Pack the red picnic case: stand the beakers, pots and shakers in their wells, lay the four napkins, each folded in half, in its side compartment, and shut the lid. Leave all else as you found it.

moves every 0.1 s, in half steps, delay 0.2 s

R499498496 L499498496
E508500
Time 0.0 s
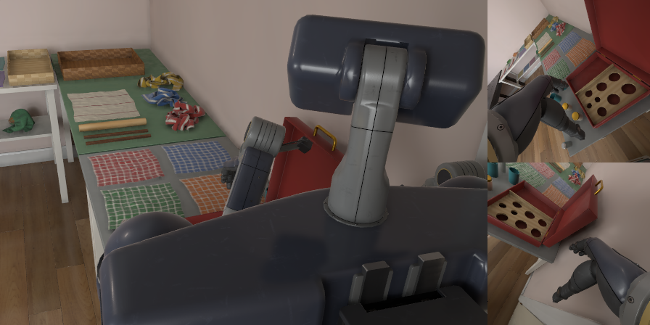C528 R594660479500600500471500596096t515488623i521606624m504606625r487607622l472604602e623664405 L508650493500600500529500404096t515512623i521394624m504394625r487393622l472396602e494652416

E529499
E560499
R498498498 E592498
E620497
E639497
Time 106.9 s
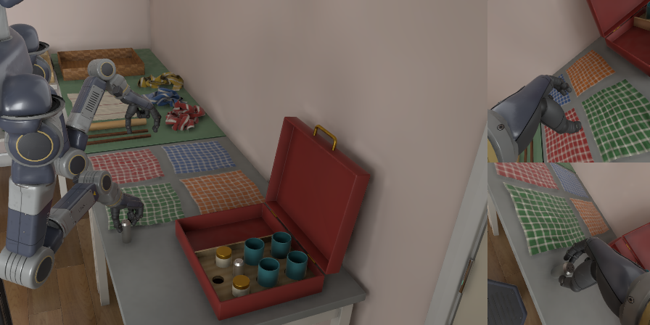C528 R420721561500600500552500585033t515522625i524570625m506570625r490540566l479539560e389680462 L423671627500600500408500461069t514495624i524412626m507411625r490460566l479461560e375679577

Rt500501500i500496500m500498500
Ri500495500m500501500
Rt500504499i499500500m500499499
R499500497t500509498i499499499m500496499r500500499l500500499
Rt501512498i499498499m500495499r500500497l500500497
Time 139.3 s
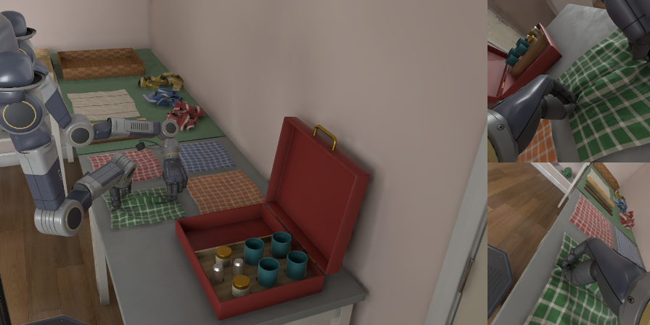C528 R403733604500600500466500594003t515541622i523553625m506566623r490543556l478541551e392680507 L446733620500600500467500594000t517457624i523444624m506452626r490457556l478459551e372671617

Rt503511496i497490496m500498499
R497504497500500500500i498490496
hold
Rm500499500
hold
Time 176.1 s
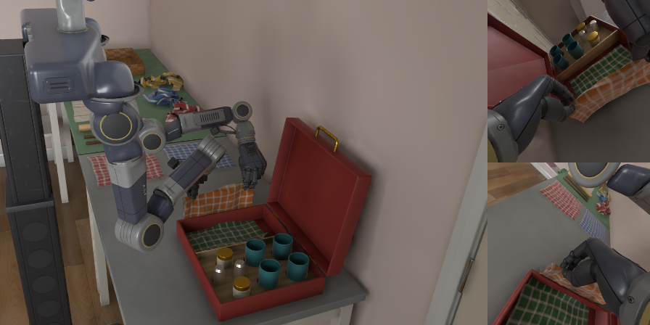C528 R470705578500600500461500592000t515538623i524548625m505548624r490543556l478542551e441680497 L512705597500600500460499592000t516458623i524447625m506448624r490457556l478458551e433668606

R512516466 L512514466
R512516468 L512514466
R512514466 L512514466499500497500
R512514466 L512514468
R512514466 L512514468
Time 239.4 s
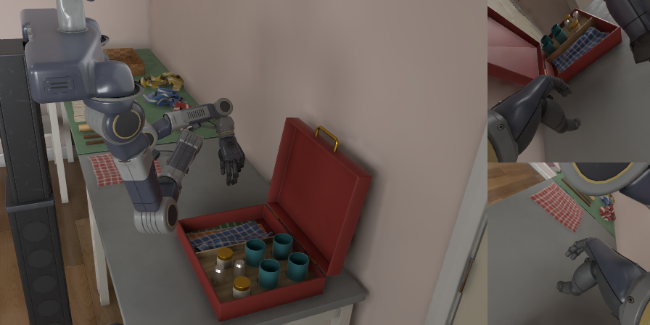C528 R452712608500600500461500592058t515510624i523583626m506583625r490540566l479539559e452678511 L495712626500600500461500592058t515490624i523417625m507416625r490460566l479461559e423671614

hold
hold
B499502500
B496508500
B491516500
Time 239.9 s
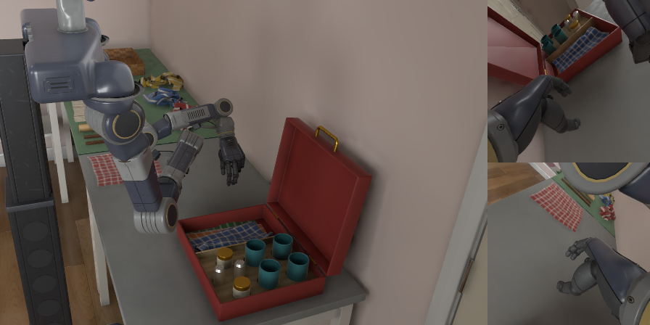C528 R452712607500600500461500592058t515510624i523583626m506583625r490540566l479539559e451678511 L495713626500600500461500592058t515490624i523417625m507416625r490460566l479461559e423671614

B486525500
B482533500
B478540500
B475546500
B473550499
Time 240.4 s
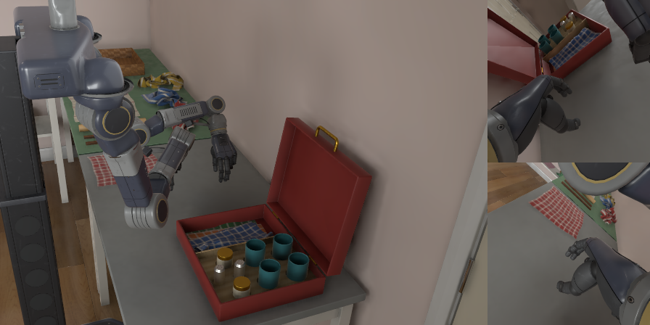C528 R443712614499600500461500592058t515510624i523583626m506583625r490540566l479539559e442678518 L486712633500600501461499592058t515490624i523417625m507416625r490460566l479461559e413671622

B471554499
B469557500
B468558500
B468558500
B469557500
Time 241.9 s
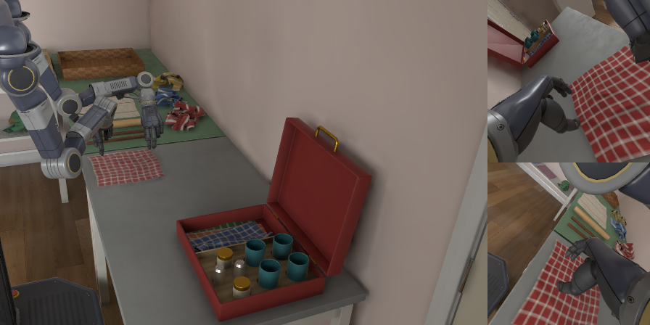C528 R373712669500600500461500592058t515510624i523583626m506583625r490540566l479539559e372678572 L416712688500600500461500592058t515490624i523417625m507416625r490460566l479461559e344671676

hold
hold
hold
hold
hold
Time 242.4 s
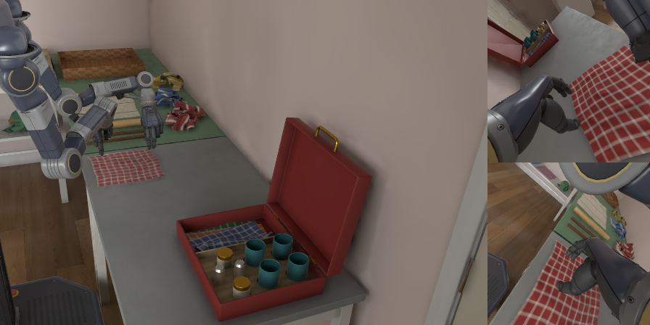C528 R373712669500600500461500592058t515510624i523583626m506583625r490540566l479539559e372678573 L416713688500600500461500592058t515490624i523417625m507416625r490460566l479461559e344671677

hold
hold
R499510497 L499510497
R501522498 L499522497
R503532497502500501500 L500532500
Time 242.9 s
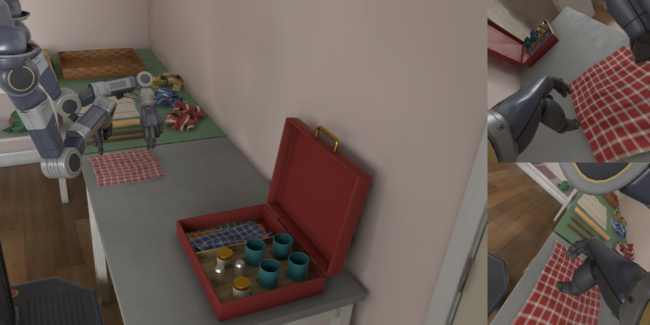C528 R372712670500600500461500592058t515510624i523583626m506583625r490540566l479539559e372678573 L416713688500600500461500592058t515490624i523417625m507416625r490460566l479461559e344671677

R504540495 L502538501498500499500
R504542495502500501500 L503542499
R505542498 L501542498
R503540497503500499500 L501540498
R502538496 L501536498
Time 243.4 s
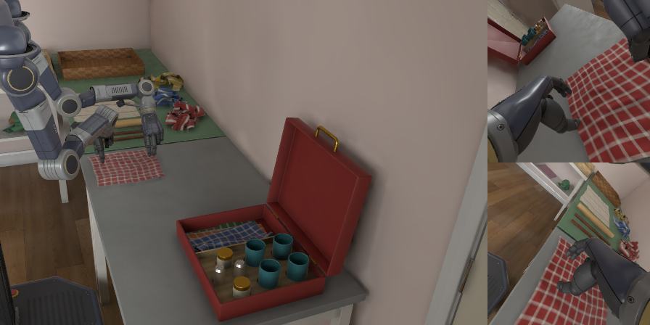C528 R373722669499600501461499592058t515510624i523583626m506583625r490540566l479539559e370678571 L416722688500600499461501592058t515490624i523417625m507416625r490460566l479461559e344671677

R502532496 L499528497
R501524498 L498522499
R498518499 L498518499
R498514499 L499512497
L499506497
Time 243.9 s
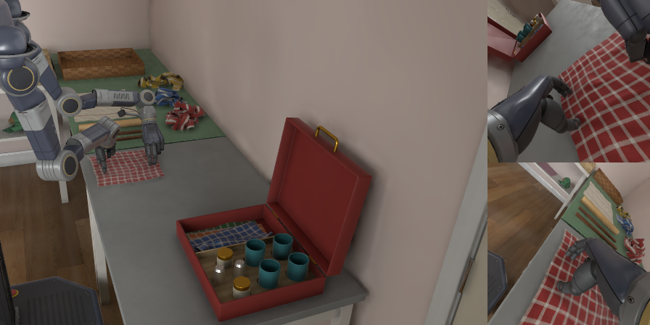C528 R374732669499600502461498592058t515510624i523583626m506583625r490540566l479539559e369679571 L416732688500600499461501592058t515490624i523417625m507416625r490460566l479461559e344671677

hold
Rt500501500
hold
Lt500500501
Rt500502501
Rt500506501i500496500m500496500 Lt500494500i500504500m500504500
Rt500513500i500488500m500488500 Lt500488500i500512500m500512500
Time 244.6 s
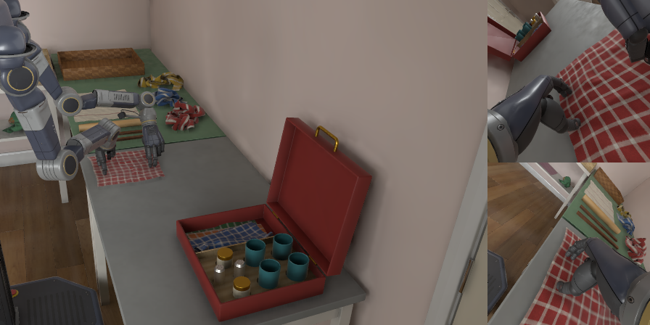C528 R374733669500600502461498592059t515509624i523583626m506583625r490540566l479539559e370678571 L417733688500600499461501592058t515490624i523417625m507417625r490460566l479461559e345670678

Rt500512500m500488500 L496504498498500499500i500512500m500512500
Rt500499500i500488500m500488500 Lt500488500i500512500m500512500
Ri500488500m500488500 L497504497t500488500i500513500m500512500
Rt500508499i500497499m500498499r500500499l500500499 Lt500488499i500506500m500505500
Rt501519498i499495498m500496498r500500497l500500497 Lt500486499i500506500m500505500
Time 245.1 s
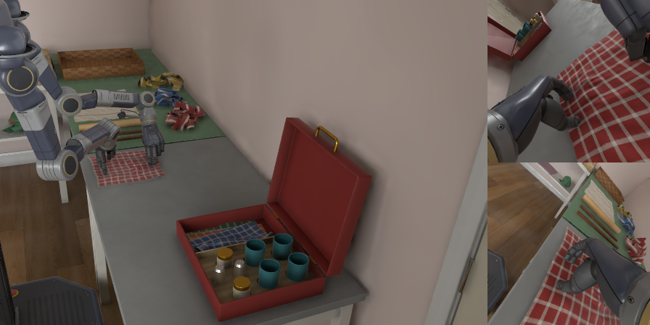C528 R375733669500600501461499592044t515512625i523571626m506570625r490540566l479539559e370678571 L417733689501600499461501592041t515485625i524429626m507429625r490460566l479461559e345670678

Rt501527496i499493497m500494497 Lt500492498i500503499m500502499
Rr500500497l501500497 Lt501485497i499507498m499506498r500499498l500500498
Rt501518496i500493499m500493498r500500497l501501498 Lt502478495i499510497m499510497r500500497
Rt501510497i500494499m500494499r500500497l501501498 Lt502477494i499509497m499509497r500500497l501500497
Rt499495503i501504502m500503503r500500504l500499504 Li499507498m500507498r500500497l501499497
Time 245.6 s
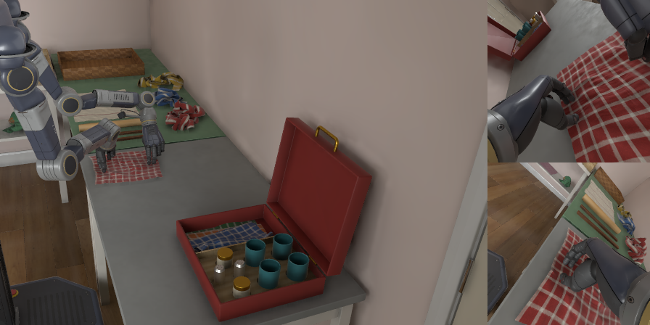C528 R375733669500600501461499592013t516531622i523559623m506560623r490540563l479540556e370678571 L417733689500600500461501592024t515478624i523440625m506438624r490460566l479461559e345671678

Rt499493504i501506503 Lt500493498i499505499m500504499r500500497
Rt499493503i501505502m500503502 Lt500499500i500503500m500502500r500500497l500500498
Rt500504499i500497500m500496499r500501499l500501500 Lt500501501i500502500m500500501r500500497l500500498
R499498497t501509498i499494499m500493498r500500497l500500497 L498496499t500503502i500501501m500499502l500500498
R499492497t500506499i499496499m500495499 L498490499t499505502i500500501r500499497l500499498
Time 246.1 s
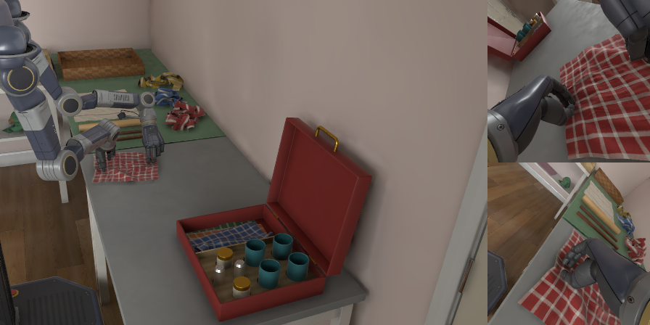C528 R374733669499600502461498592011t516534623i523560625m506560625r490540566l479539559e369679571 L416734688501600499461501592000t516459620i522449623m506449622r490460561l479460555e344671678

R499484497t500501500m500498500r500500497l501500497 L499482497t499507503i501491502m501490503r500500505l500501505
R500478500t499497501m500500501r500500497 L499476497502500501500i501490502r500500506
R500480500t499496501i501501501m500501501l500501498 L497478497t500504502i501492501
R499488497t500496501r499501499 Lm500498500r500500503
R499496497t500494502i501506501m500507501r500500505l500500504 Li500499500l500500502
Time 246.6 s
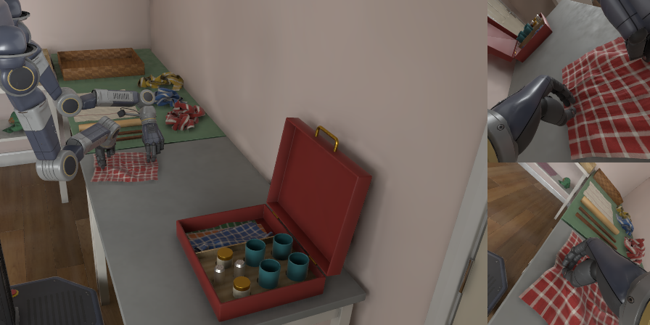C528 R374730669499600502461498592001t516539622i523555624m506554624r491540561l479539555e369679571 L416730688500600499461501592010t515466624i523442625m506441625r491460563l479461557e344671677

Rr500501504
Rr500501504l500499504 L500498500
R499498502500502500500t500493500i500507500m500507500r500500502 L500498496500502500500t500506500i500493500m500493500
R496496505500508500500t500486500i500514500m500515500 L500496489500508500500t500515500i500485500m500485500
R495494507500514500500t500479500i500521500m500522500 L501494483500514500500t500522500i500479500m500478500
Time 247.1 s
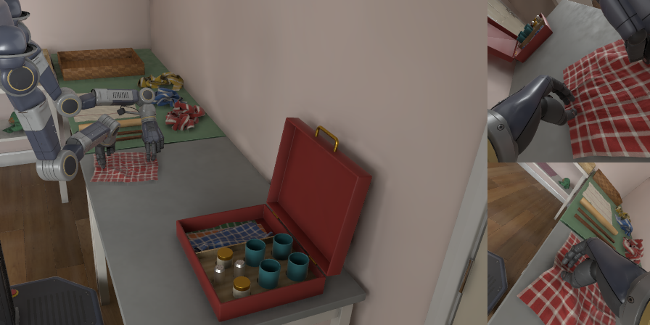C528 R374729669499600502461498592014t515532625i524561625m506561625r490541565l479539559e369679571 L416729688500600499461501592014t515468625i524439626m506439625r491460566l478461560e344671677

R495494507500516500500t500482500i500518500m500518500 L502492481501516498500t500518500i500483500m500483500
R495494507498514499500 L502494481500516500500
R495494507500514500500 L502494481500514500500
R497494507500516500500 L501494483502514501500
R495494507500516500500 L501492483502516501500
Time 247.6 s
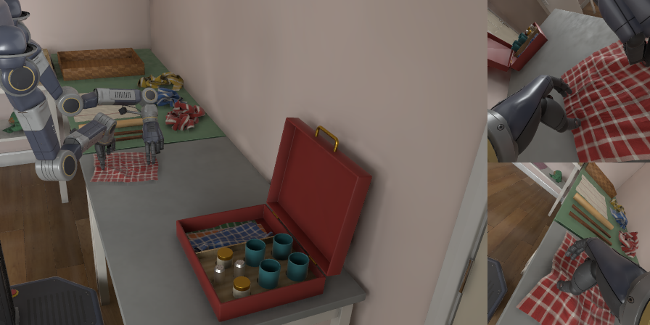C528 R374728671499600501472499596060t515510625i524584625m506585625r490540566l479539559e369679571 L417728684500600499472501596060t515491625i524416626m506415625r491460566l478461560e346670677

R496494505501512498500 L500494485500512500500
hold
L497498497500502500500
hold
hold
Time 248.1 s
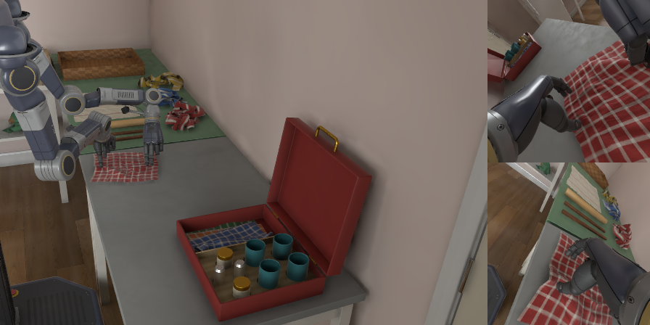C528 R373727673500600501483499599062t515508625i524585625m506585625r490540566l479539559e368679571 L417727681500600500483500598062t515492625i524415626m506415625r491460566l478461560e348669677

hold
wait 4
R497508503 L500508500
R495516507 L500516500
R495518507 L500520500
R495518507500500500500 L498520499
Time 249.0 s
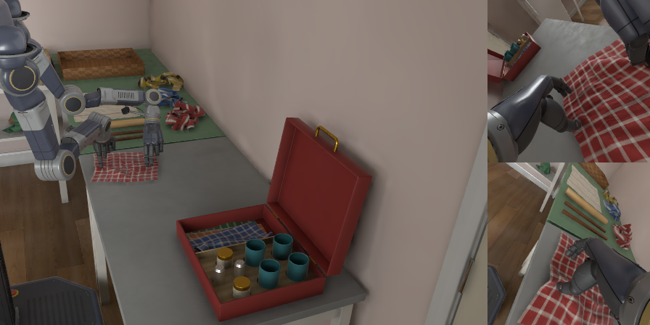C528 R373728674500600501483499599062t515508625i524585625m506585625r490540566l479539559e368679571 L417728681500600500483500599062t515492625i524415626m506415625r491460566l478461560e348669677

R496518505 L498516499
R497514501 L498512499
R497510497500500500500 L498508499
R497508497 L499506497
hold
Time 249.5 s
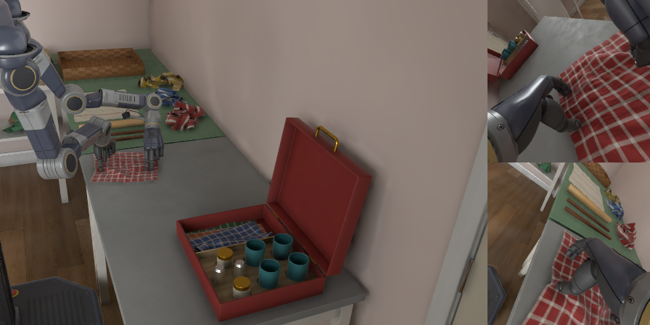C528 R372733675500600501483499599062t515508624i524585625m506585625r490540566l479539559e369678573 L417733681500600500483500599062t515492625i524415626m506415625r491460566l478461560e349668678

Lt500500499m500499500
Lt500499499
Li500499499
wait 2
Rt501509500i500491500m500492500 Lt500490501i500509501m500508501
Rt500512500i500488500m500488500 Lt500497501i500502501m500501501
Rt500503500i500499500m500499500 Lt500493500i499503500m499503500r500499499l501500499
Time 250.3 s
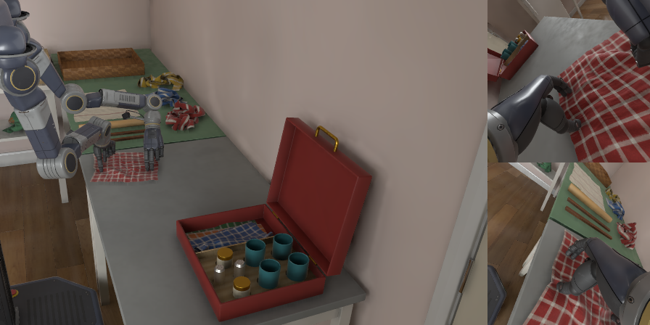C528 R372733675500600500483500599062t515508624i524585625m506585625r490540566l479539559e369678573 L417733681500600500483500599062t515492624i524415625m507415625r491460566l478461560e349668678

Rt501509500i499500500m500499500r500500499l500500499 Lt500490499i499504499m499506499r500500497l501500497
Rt501514499i499498500m500498499r500500497l501500497 Lt500489499
Lt500490499i500504500m500506499r500500497l501500497
Rr500500497l501501497 Lt500490499i500504500m500505500r500500497l501500497
Rt501512499i500496500m500497500r500500497l501501497 Lt500491499i500505500m500505500
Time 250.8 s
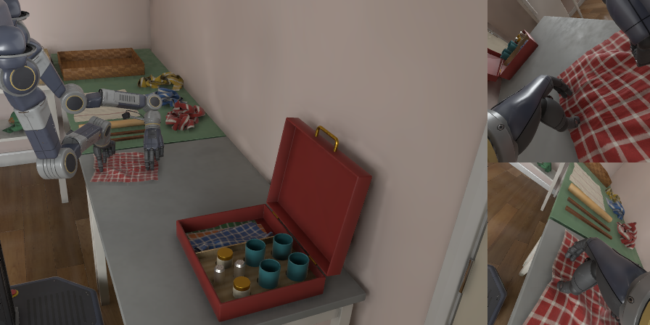C528 R372733675500600500483500599050t515512625i523577625m506577625r490540564l479539557e369678573 L418733681500600500483500599047t515484624i523423625m506421625r491460563l479461557e349668678

Rt501511499i500496500m500497500 Lt500493499i500505500m500504500r499500497l500500498
Rt501511498i500496499m500497500r500500497l500500498 Lt500495499i500506499m500504499r499500497l500500498
Rt501510498i500495499m500496500l500500498 Lt500495499i500506499m500504499l500500498
Rt501508499r499501497l500500498 Lt500497500i500506500m500503500r500499498l500499498
Ri500496500m500497500l500501498 Lt500499500
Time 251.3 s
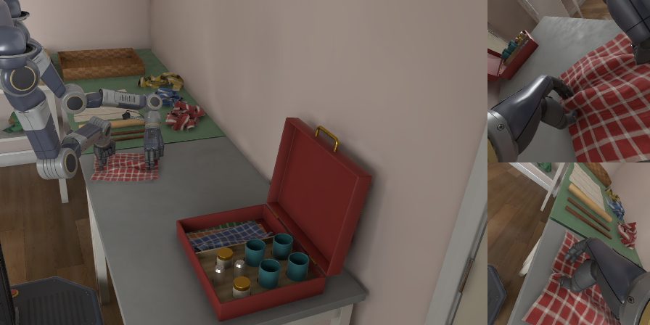C528 R372733675500600500483500599035t515523624i523572625m506573624r491540560l479540554e369678573 L418733681500600500483500599030t515472623i523426625m506428624r490460559l479461554e349668678

Rt500501500m500499500 Lt500502501r500498499l500499499
Rt499499500r500502499l500501500 Lt500503501l500499500
Rt499498501r500501501l500500501 Lt500503501m500500501r500499502l500499501
Rt499497501i500498500m500500501r500501502l500500502 Lt500503501r500500503l500500503
R499504497496500498500i500499500m500501501r500500503l500499503 Lr500500504
R498504499494500499500m500500501r500499503l501499503 L496504500504500500500r500501503l501501503
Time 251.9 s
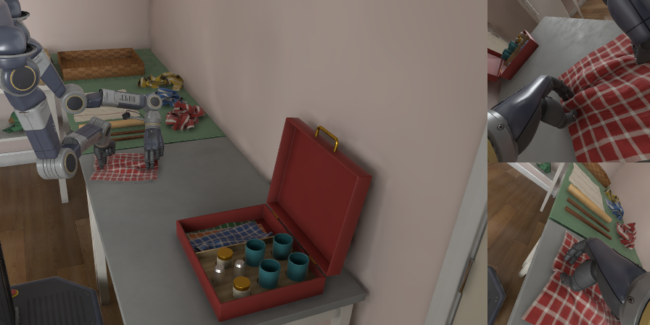C528 R372733675500600501483499599027t515528623i523570625m506570624r490542557l478541552e369678573 L418733681500600499483501599029t515472624i523427625m506430625r490458558l478459552e349668678

Ri500499500r500499503l501499503 Lr500501503
Rr500499503 Ll501501502
R499506497498500499500l500500502 Lr500500502
Rr500500502 Lt500501500i500503500l500500502
hold
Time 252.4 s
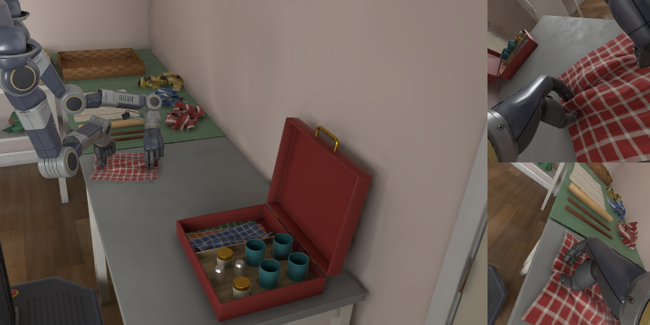C528 R372733676500600499483501599028t515526624i523569625m506569625r490540563l479539557e369678574 L418733681500600501483500599030t515474624i523428625m506430625r490460563l479461557e349668678

Rt500504500i500498500m500499500 Lt500496499i500505499m500502499
Rt501508498i500495499m500497499r500500497l500500498 Lt501491498i500507499m500504499r500500497l500500498
Rt501509498m500496499 Li500508499
Ri500495499l501501498 Ll501500498
Rr500500497l501501498 Lt500497500i499507499m500502500r500500497l501499498
Rt500502500i499495500m500499500l501501498 Li499507499m500502500l501499498
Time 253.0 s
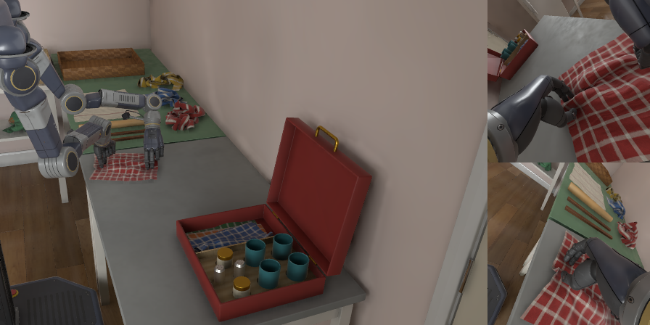C528 R372733676500600499483501599019t516533622i524568625m506566624r490541561l478540556e369678574 L418733681500600500483500599020t516467623i524430625m506434624r490459561l479460556e349668678

Rt500502500i499494500m500498500r500501497l500500498 Lt500497500i499507499m500503500r500500497l500500498
Rt500508498i499491499m500495499l500500498 Lt500491497i499511498m500506498r499499498l500500498
Rt501512496i499489497m500493498r500501498 Lt501488496i499512498m500507498r499499498l500500498
Rt501511497i499489497m500494498l500501498 Lt501489496i499511497m500506498l500499498
Ri499491498m500496499r499501498 L497504501i499508498m500504499r500499499
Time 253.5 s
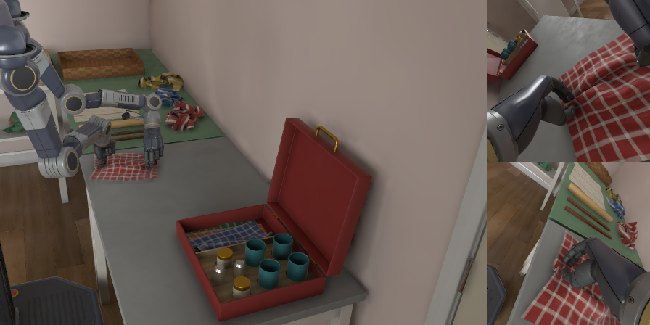C528 R372733676500600499483501599005t516541621i523563625m506560623r490542558l479541552e369678574 L417733681500600501483500599004t516458620i523438624m506440623r490459558l479460553e349668678

Rt500504499m500497499 Lt500495498m500504499r500499499l500499499
Rt500505498i499493498m499496499 Lr500499499
Rt500506498m499495499r500501500 Lt500494498i499507498m499505499r500499499
Ri499493498 Lt500493498
Rt501512495i499489497m500492497 Lt501487495i499511497m499508497
Rt502514494i499488496m500491496 Lt501485493i499512496m500508496
Rt502515493i499488496 Lt501484493m500509496
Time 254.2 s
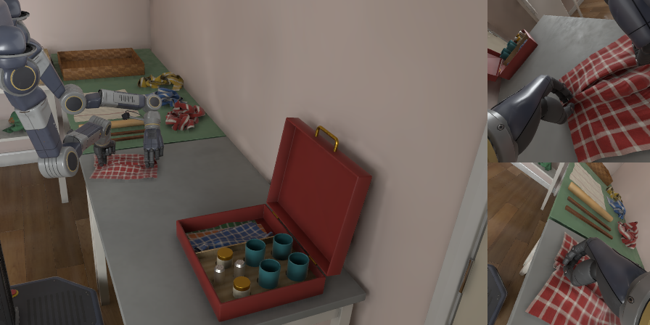C528 R372733676500600499483501599000t516545620i523559624m506557623r490543556l478542551e369678574 L417733681500600501483499599000t517456620i523441624m506443623r490457556l478458551e349668678

Rt501516493i498488496m500490496 Li498513496
Ri498487495 Lm500509496
Rt501516493m499491496 Lt501483492m500510496
Lt501482492i498514495
Ri497487495
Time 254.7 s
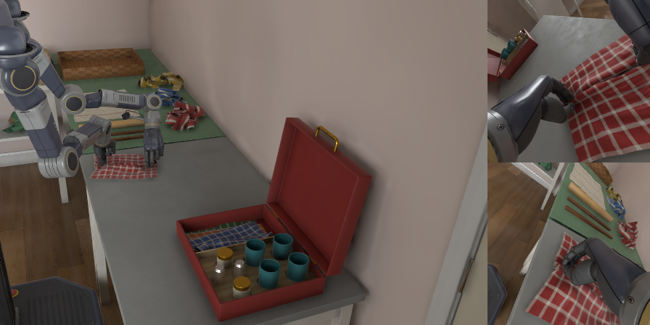C528 R372733676500600499483501599000t517546620i524557625m507555623r490543556l478542551e369678574 L418733681500600501483499599000t517456621i523442625m506444623r490457556l478458551e349668678

Rt501516492 Lm499510495
Lt501481491
Rm500493497 Li497515495m498511495
R498504495 L496504500
R498500495i497486495 L496500500
R499496497 L496496500t501480491i496515494m500510495
R498490499m500492496 L496490500
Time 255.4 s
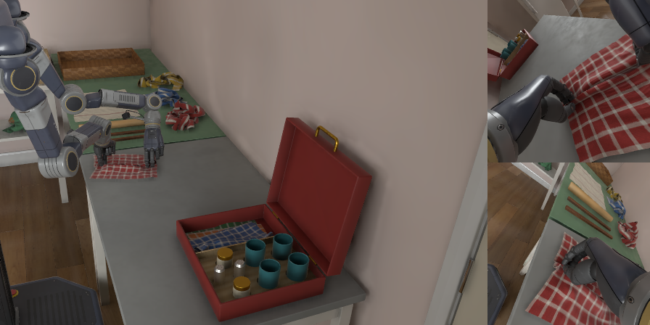C528 R372733676500600499483501599000t517547620i524557625m505552623r490543556l478542551e369678574 L418733681500600501483499599000t518456622i525443626m505445624r490457556l478458551e349668678

R498484499t501517492 L498484499500500500500t500480491
R499478497502500501500 L498478499m500508496
R499476497i497488495 L499476497
R499474497 L499476497i497516493
R499474497503500499500t501514493m501492496 L499474497t501480490m500509495
